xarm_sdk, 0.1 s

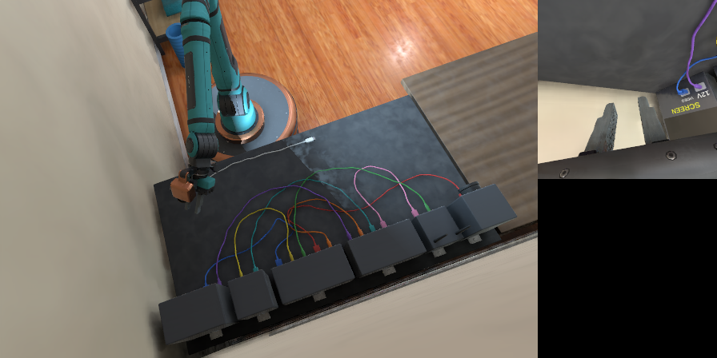R 679 -40 98, 72 -26 -64, 34 94 1, 28. Camera 1003 342 1133, -38 -11 -92, -3 99 -11
arm.set_servo_cartesian([678.8, -39.9, 98.2, 179.3, 50.3, 159.5])
arm.set_gripper_position(219)

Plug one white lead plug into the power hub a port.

arm.set_servo_cartesian([608.5, -69.4, 98.2, 180.2, 49.8, 147.7])
